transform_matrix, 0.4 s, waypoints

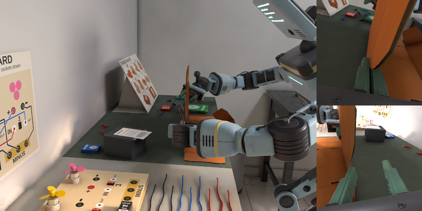R 617 -168 885, 36 92 -15, 90 -30 31, 45. L 605 139 843, -1 -97 -22, -100 0 0, 3. Base. Camera 575 1238 1232, 12 -96 -26, -99 -13 1
right matrix: -0.237 0.902 0.360 0.617 0.249 -0.302 0.920 -0.168 0.939 0.308 -0.153 0.885; gripper: 0.045
left matrix: 0.004 -1.000 -0.006 0.605 -0.223 0.005 -0.975 0.139 0.975 0.005 -0.223 0.843; gripper: 0.003
base: 0.000 0.000 0.000

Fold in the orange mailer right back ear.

right matrix: -0.021 0.997 0.072 0.658 0.320 -0.062 0.945 -0.147 0.947 0.043 -0.318 0.847
left matrix: 0.002 -1.000 -0.004 0.604 -0.220 0.004 -0.976 0.137 0.976 0.002 -0.220 0.841; gripper: 0.000
